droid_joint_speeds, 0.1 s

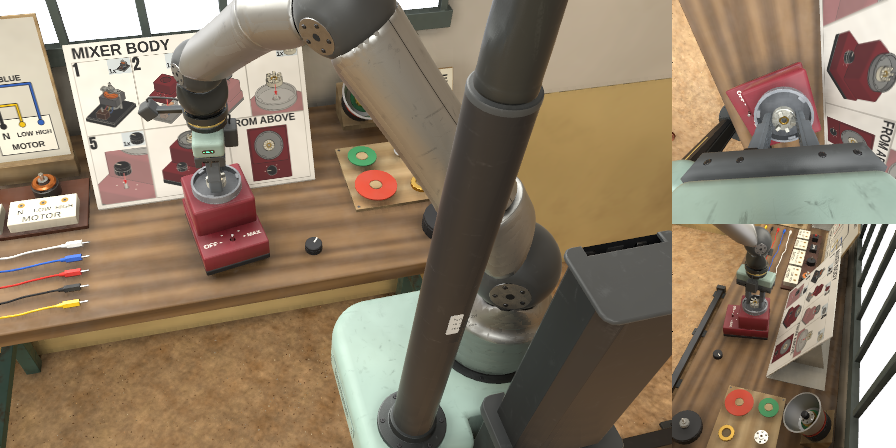R joints -62 33 -26 103 19 48 123, 418 344 133, 0 0 -100, 99 -10 0, 32. Torso joints 520. Camera -381 353 884, 64 -18 -74, -24 -97 3

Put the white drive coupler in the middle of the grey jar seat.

[0.04, -0.01, 0.06, 0.00, -0.05, -0.01, -0.18, 0.58, 0.000]
